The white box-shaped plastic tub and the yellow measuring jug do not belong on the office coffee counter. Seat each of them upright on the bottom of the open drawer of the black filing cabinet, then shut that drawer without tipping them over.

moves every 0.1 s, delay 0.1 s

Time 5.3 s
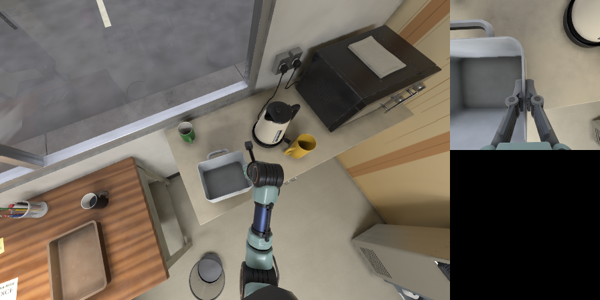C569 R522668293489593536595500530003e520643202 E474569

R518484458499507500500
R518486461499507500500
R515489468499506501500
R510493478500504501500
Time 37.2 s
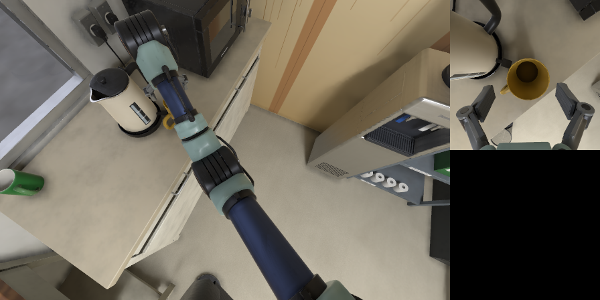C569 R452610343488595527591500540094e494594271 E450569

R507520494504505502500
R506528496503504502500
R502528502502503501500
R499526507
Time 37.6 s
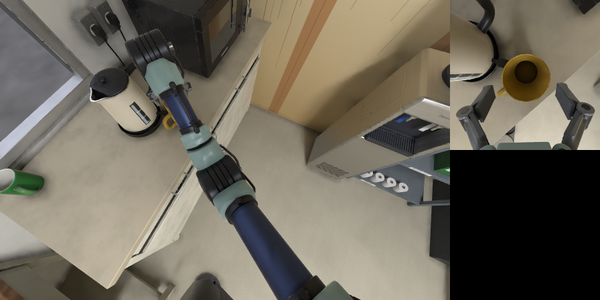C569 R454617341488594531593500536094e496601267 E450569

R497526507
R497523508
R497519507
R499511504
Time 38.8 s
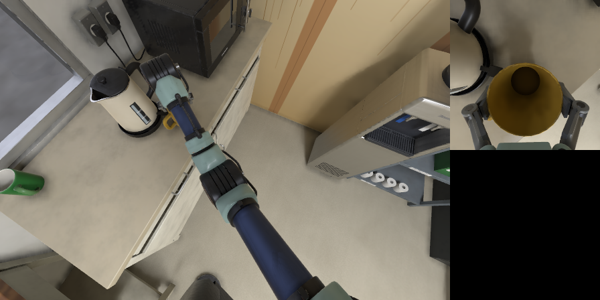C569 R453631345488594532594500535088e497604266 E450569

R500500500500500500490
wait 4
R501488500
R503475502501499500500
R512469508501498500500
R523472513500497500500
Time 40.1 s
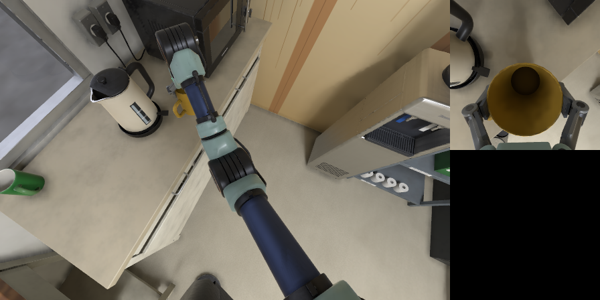C569 R467618353486594532591500541088e503599273 E450569

R535499520500496500500
R526500514
R513499507501499500500
hold
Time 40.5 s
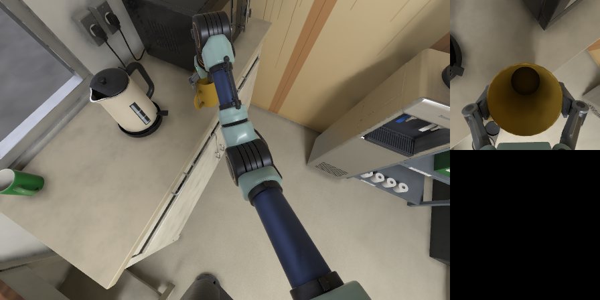C569 R483617361484594531589500546088e512596278 E450569

hold
hold
B498499499
B494498497
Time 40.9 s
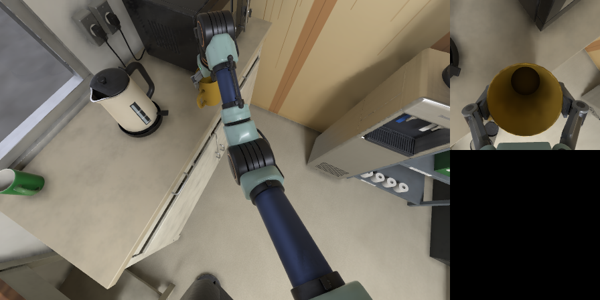C569 R484617362484594532589500546088e513596278 E450569

B488495495
B481493492
B475490489
B468488486
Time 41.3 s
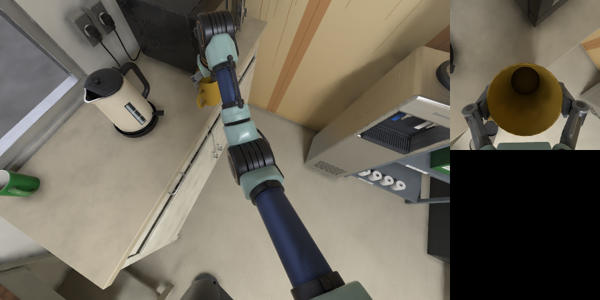C569 R484617362484594531589500546088e514596277 E450569

B463486485
R500500500 B457484482
B451482479
B447481478
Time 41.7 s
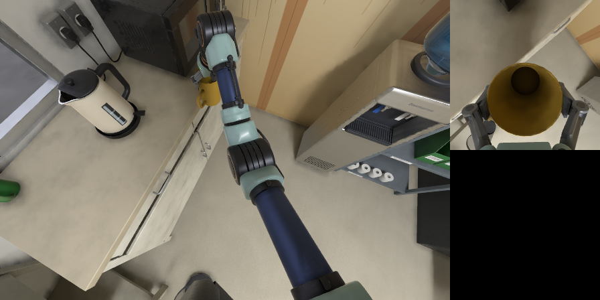C569 R484617362484594531589500546088e513596278 E450569

B442479476
B439478474
B436477472
B434476472
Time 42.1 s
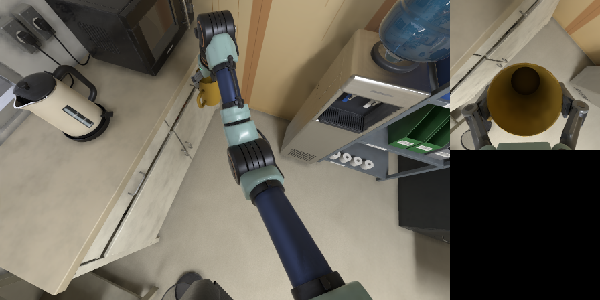C569 R484617362484594531589500546088e513596278 E450569

B431475471
B429474470
B428474469
B428474469
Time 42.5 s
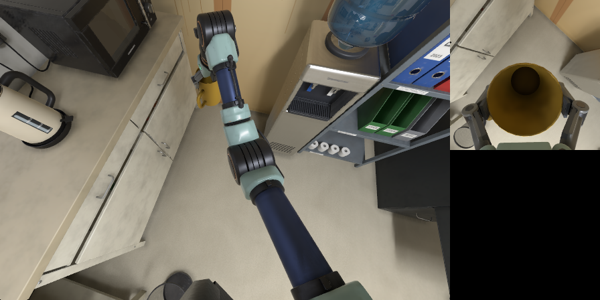C569 R484617362484594531589500546088e513596278 E450569

B428474470
B429475470
B432475471
B434476471
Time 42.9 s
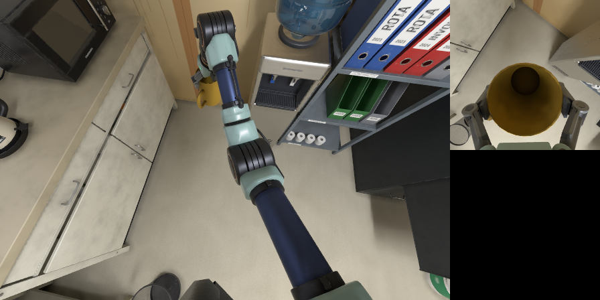C569 R484617362484594531589500546088e513596278 E450569

B437477473
B440478475
B444479477
B449481478
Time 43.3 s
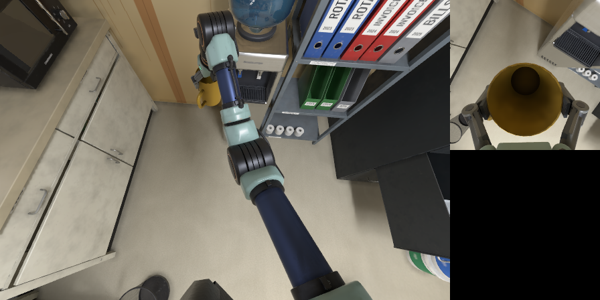C569 R484617362484594531589500546088e513596278 E450569

B454483480
B458485482
B464487485
B470489487
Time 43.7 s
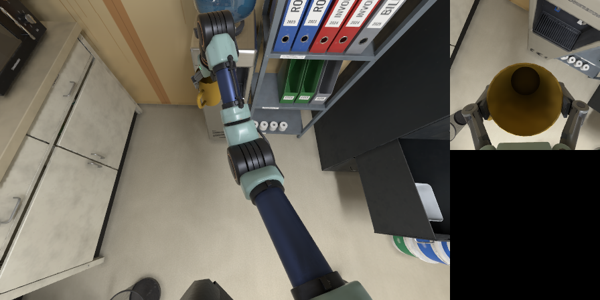C569 R484617362484594531589500546088e515596277 E450569

B477491490
B483493493
B490496496
B495498498
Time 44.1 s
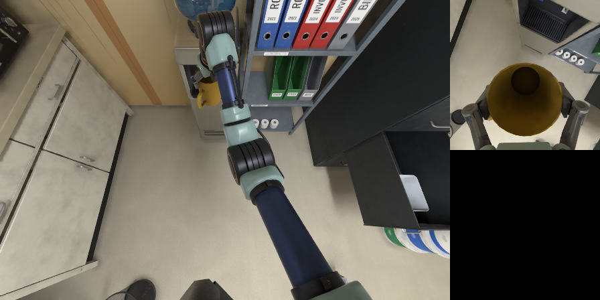C569 R484617362484594531589500546088e513596278 E450569

B497497500
B494493501
B488488501
B483483501
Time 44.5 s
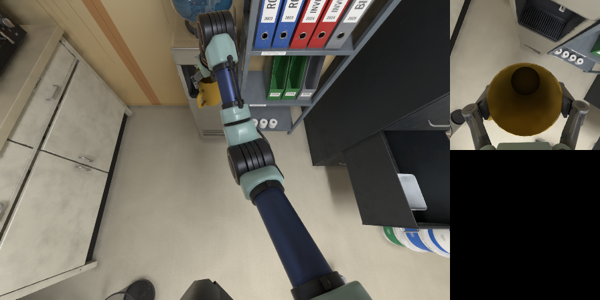C569 R484617362484594531589500546088e513596278 E450569

B478478501
B474473501
B470468502
B466465502
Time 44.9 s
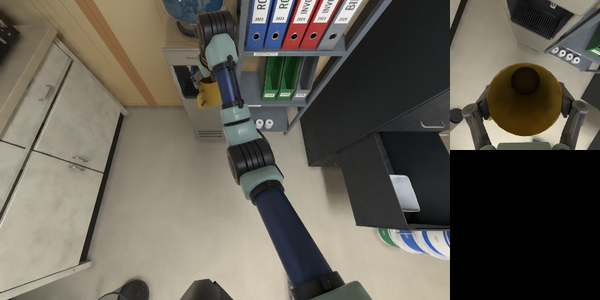C569 R484617362484594531589500546088e513596278 E450569

B463462502
B459458502
B457455503
B454452503
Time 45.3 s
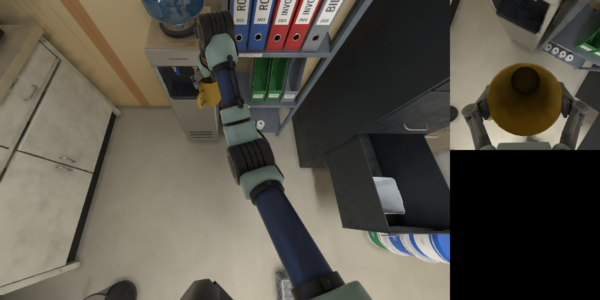C569 R484617362484594531589500546088e513596278 E450569

B452449503
B450447503
B448446504
B447446504
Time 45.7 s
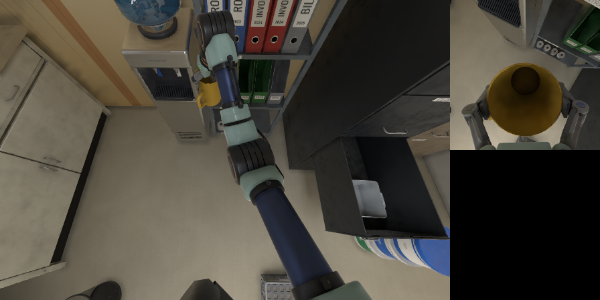C569 R484617362484594532589500546088e513596278 E450569

B448446503
B447444503
B447445503
B448446504
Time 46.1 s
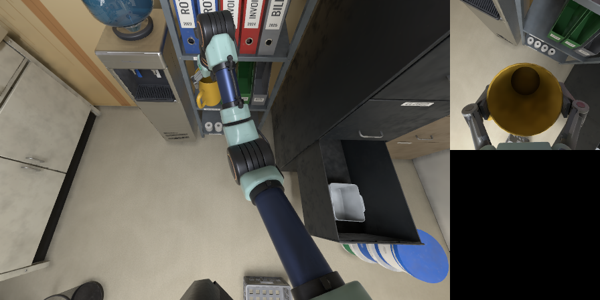C569 R484617362484594532589500546088e513596278 E450569

B450448503
B452449503
B455452503
B457455503
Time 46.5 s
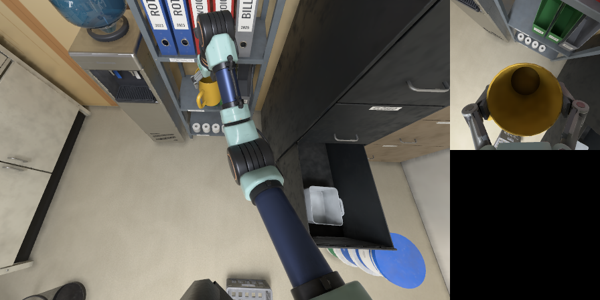C569 R484617362484594531589500546088e513596278 E450569

B460459502
B463462502
B467466502
B471470502
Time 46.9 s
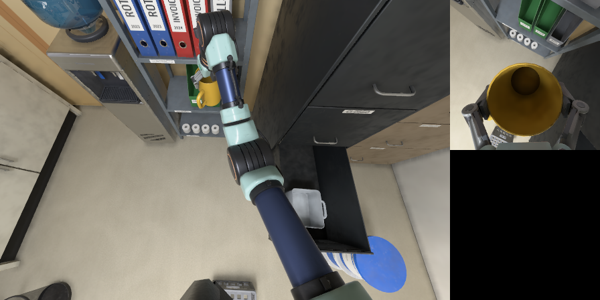C569 R484617362484594531589500546088e513596278 E450569

B475474502
B480479502
B483483501
B487488500
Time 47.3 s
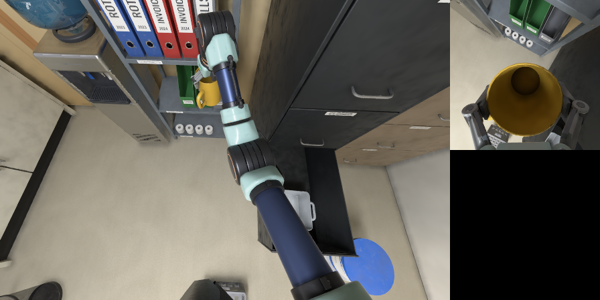C569 R484617362484594531589500546088e513596278 E450569

B493494500
hold
hold
hold
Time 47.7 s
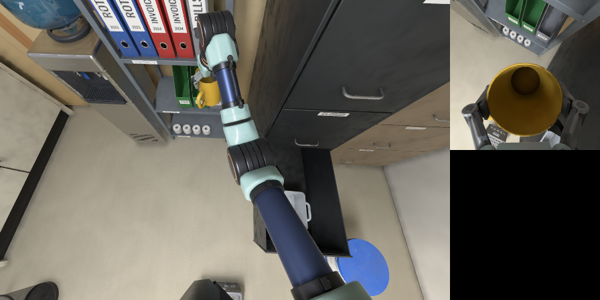C569 R484617362484594531589500546088e513596278 E450569

hold
hold
R500504500e500504500
R500511500e500512500
R500520500e500520500
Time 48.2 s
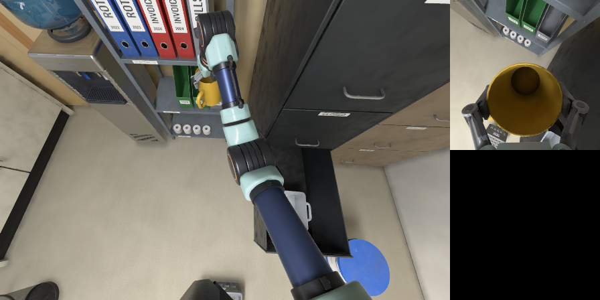C569 R484617362484594532589500546088e513596278 E450569

R500524500e500523500
R500525500e500524499
R500519500e500521500
R500513500e500515501
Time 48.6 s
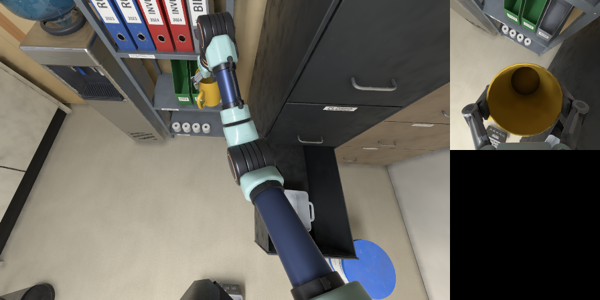C569 R484618362484594531589500546088e513597278 E450569

hold
hold
hold
hold
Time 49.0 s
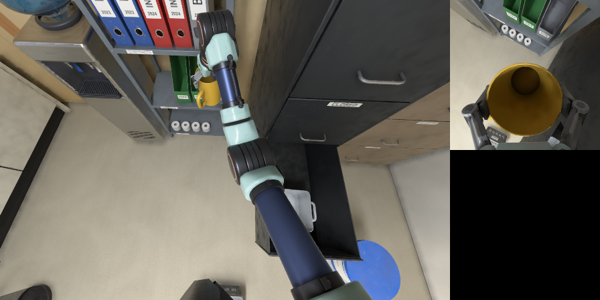C569 R484617362484594532589500546088e513596278 E450569

hold
R508506492500504500500
R518513483500508500500
R528521473500511500500
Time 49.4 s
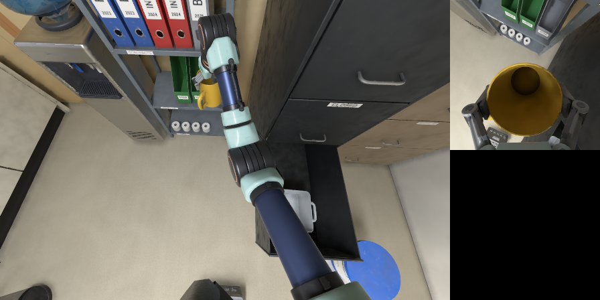C569 R485618361484593532590500544088e513598277 E450569

R533524470500513500500
R536526467499515500500
R537528465499516499500
R537527465499516499500
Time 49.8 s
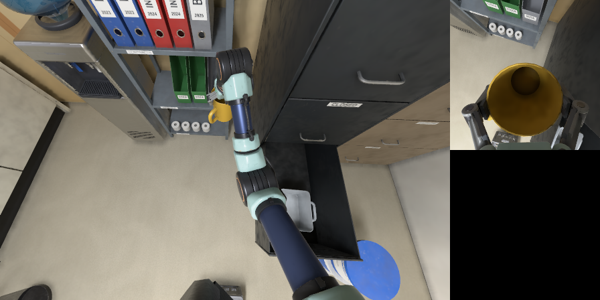C569 R499628347491593535597500525088e519614266 E450569

R536527465499515500500
R536527466499515500500
R537527466499516499500
R539526466499516499500
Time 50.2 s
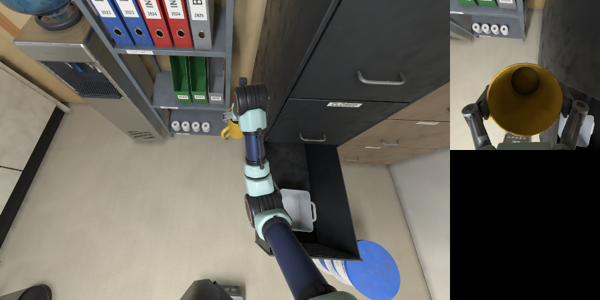C569 R514639333498593536600500503088e526628252 E450569

R540525466499516500500
R543522468499515500500
R544519470499514499500
R548516472499514499500
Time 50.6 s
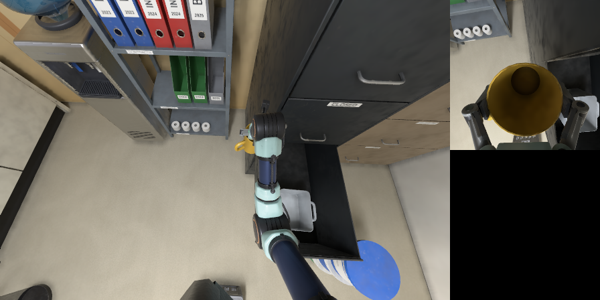C569 R531649319506594535598501481088e532637237 E450569

R549513474499514499500
R552509477500513500500
R553505479500512500500
R554502482499511499500
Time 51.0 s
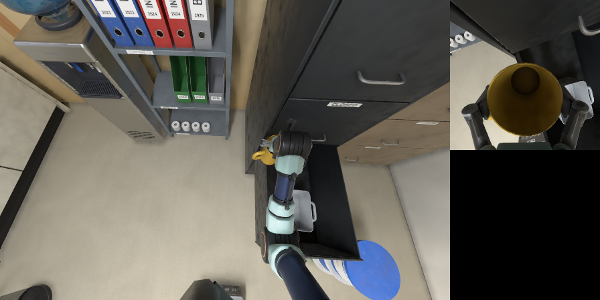C569 R551654308512594533593501464088e537641226 E450569

R555501484499511499500
R555503486499511499500
R554509487500510499500
R547522491500509499500
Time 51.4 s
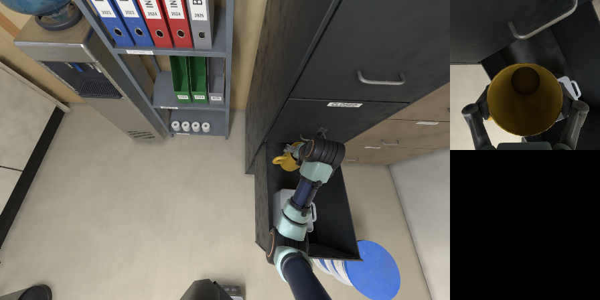C569 R574655301517594530586501450088e542641223 E450569

R536536494500508499500
R521547500500505499500
R507552504500503499500
R497555507
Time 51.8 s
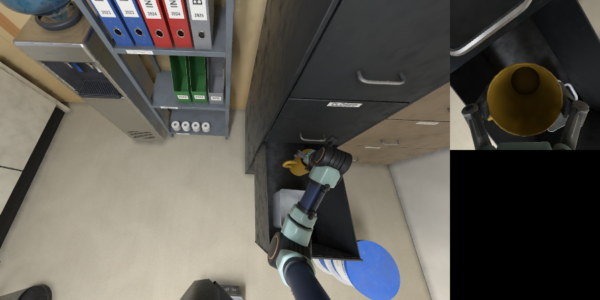C569 R586668300519594528582500443088e544642220 E450569

R493555508
R492554508
R491554508
R491555508
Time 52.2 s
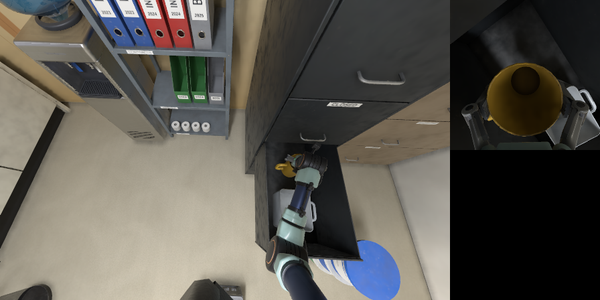C569 R584694303520594527581499441088e542643217 E450569

R491555508
R492555507
R493555506
R496550504
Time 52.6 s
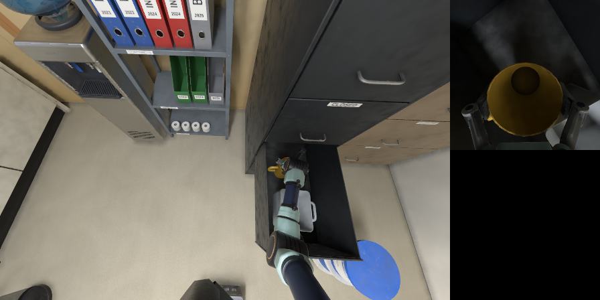C569 R581717307521594527581499441088e543642221 E450569

R498546502
R499535500
R499524500
R500518500
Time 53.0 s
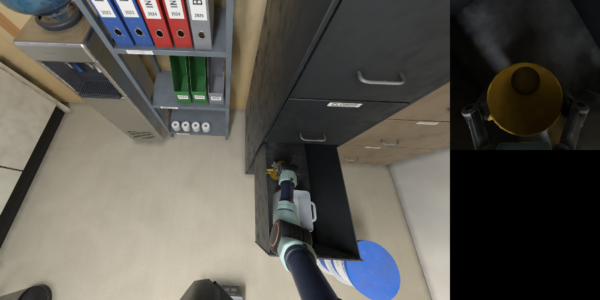C569 R580734307521594528581500441088e545639230 E450569

R500515500
R500508500
hold
hold
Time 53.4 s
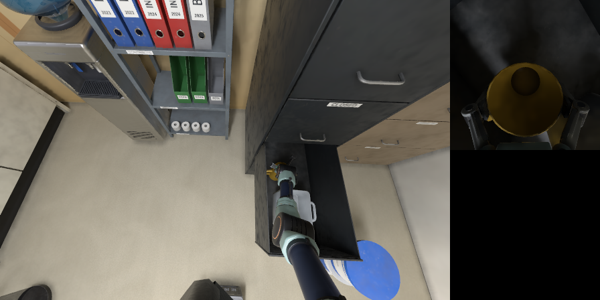C569 R580739308521594528581500442088e547637234 E450569

hold
R499503499499500501510
hold
hold
hold
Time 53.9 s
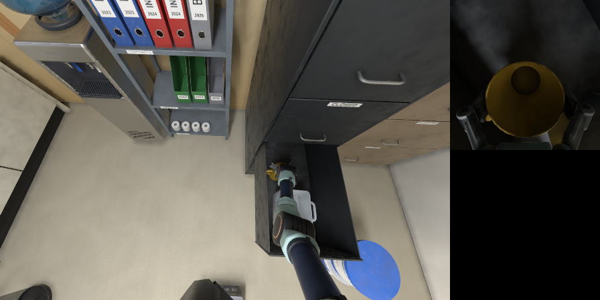C569 R580740307520594528581500441096e548637235 E450569

R499494498
R496482495
R493469490
R491458486
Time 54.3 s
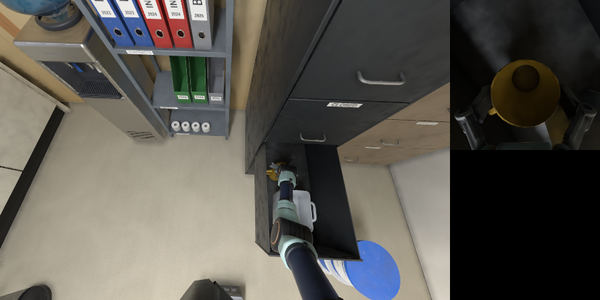C569 R579735306520594528581500441096e546639231 E450569

R494452483500499499500
R500450481500498499500
R510453479499496499494
R519456477498495499500
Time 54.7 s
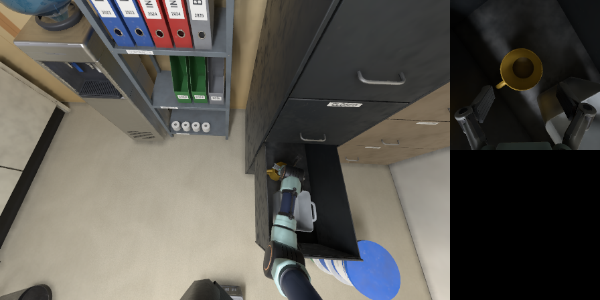C569 R577715299520594528582500443096e540643214 E450569

R524457475498494499492
R525457474498494498500
R525459474498494498495
R525460474497494498500
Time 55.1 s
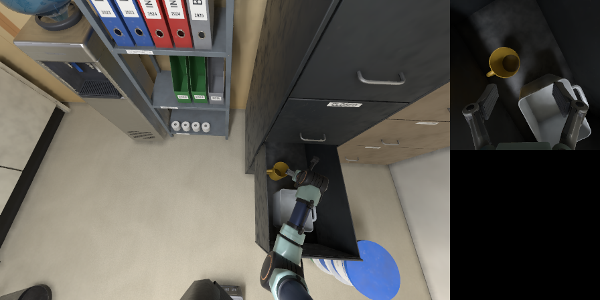C569 R587696288519594528587497451085e538644206 E450569

R525462470497494498493
R524465466497494498500
R524470461497494498489
R524474456496494497500
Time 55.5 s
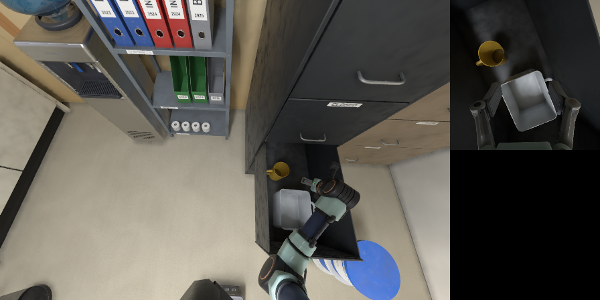C569 R597681275519594527591494459074e537644204 E450569

R522480452496494497486
R519487450496495497500
R518493448496495496485
R517497446496495496500
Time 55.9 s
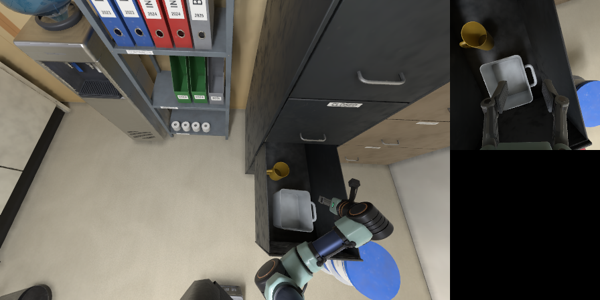C569 R605674255521595525594488467055e534644201 E450569

R515500446496495496484
R515500446496496496500
R515500447496496497485
R515500445495496497500
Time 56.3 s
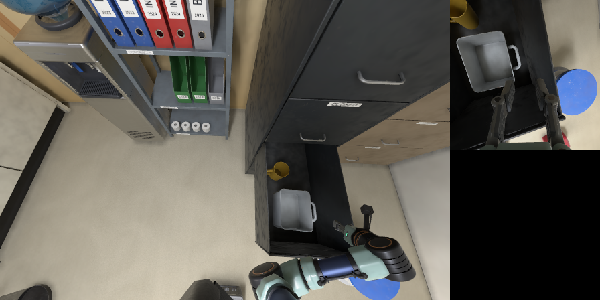C569 R612673233524594523595482474034e529644200 E450569

R515500446495496496485
R515500446496496496500
R515501446496495497487
R516504446496495497500
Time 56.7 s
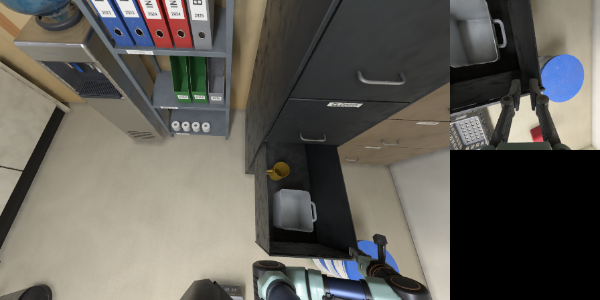C569 R617673214526594521595478480015e529644202 E450569

R513515453499495499491
R509530465504493502500
R505543480508492505500
R502549492510493506500
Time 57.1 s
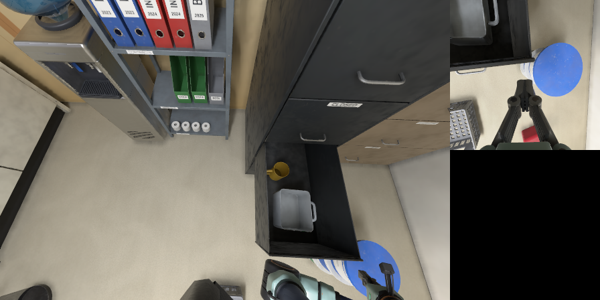C569 R622682194524594526597478490000e536644202 E450569

R500542503509495505500
R499530510505497503500
R500518511
R500507507500500500500
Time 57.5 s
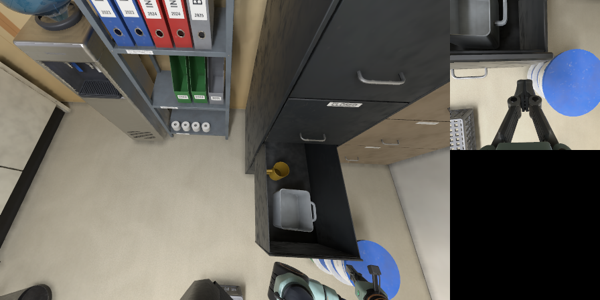C569 R623698195516591538599485494000e542644200 E450569

R500501501500500500500
R500500499
hold
R497500503
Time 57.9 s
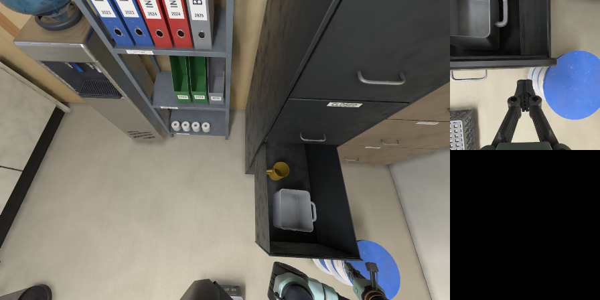C569 R623699196515591538599486495000e542644200 E450569

R492500508
R487500512
R486500513
R488500514501500501500
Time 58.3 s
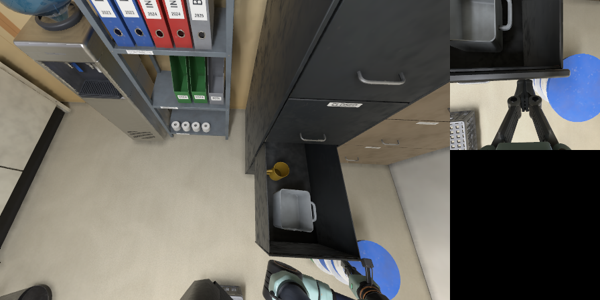C569 R620699199515591537599485495000e538644201 E450569

R492500516
R494501523502500501500
R497501534
R499501543503499501500
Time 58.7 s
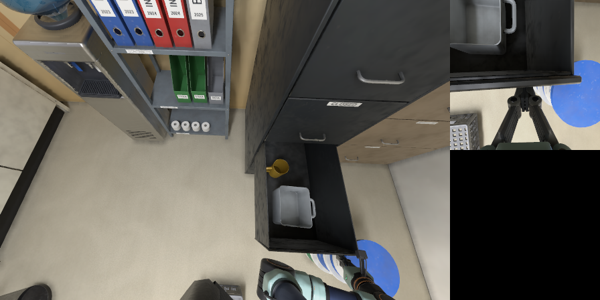C569 R616698207515591538599486494000e533644203 E450569

R500501550504499501500
R501500553505499501500
R501500556505499501500
R502499556505499501500
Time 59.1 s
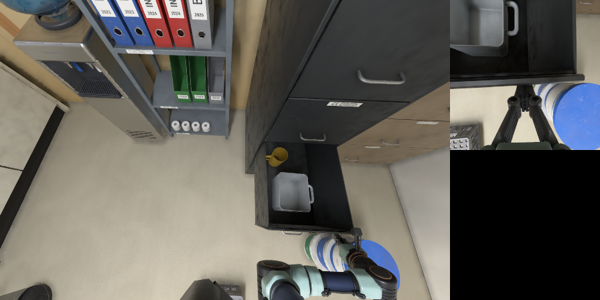C569 R617699224514590541599487494000e532644202 E450569

R502499555505500501500
R503499555505500501500
R503499555505499500500
R503499555505499500500
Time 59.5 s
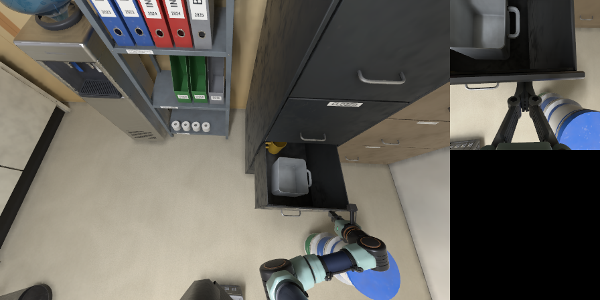C569 R618699248512588546599489494000e536644202 E450569

R503498554505499501500
R503498554504499501500
R503498553504500501500
R503499554505500501500
